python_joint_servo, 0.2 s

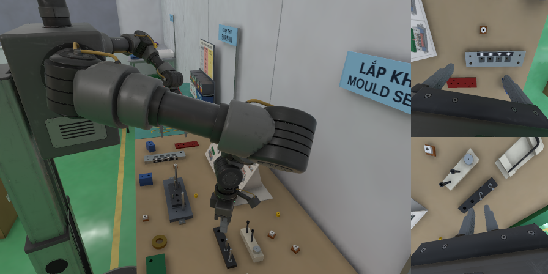R joints 79 41 -121 115 -57 -23 20, 386 -286 116, 0 1 -100, -65 -76 0, 22. L joints 87 44 -126 108 -54 -13 -145, 439 331 143, 1 0 -100, -90 43 -1, 110. Torso joints 913. Base. Camera 80 -771 728, 39 80 -46, 90 -44 0
right.servo_j([1.376, 0.711, -2.114, 2.000, -0.996, -0.396, 0.350])
right.gripper.move(0.022)
left.servo_j([1.522, 0.766, -2.196, 1.878, -0.938, -0.225, -2.539])
left.gripper.move(0.110)
torso.move(0.913)
base.move(0.000, 0.000, 0.000)

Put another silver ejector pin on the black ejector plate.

right.servo_j([1.335, 0.727, -2.117, 1.944, -0.953, -0.405, 0.290])
left.servo_j([1.521, 0.767, -2.196, 1.877, -0.938, -0.224, -2.540])
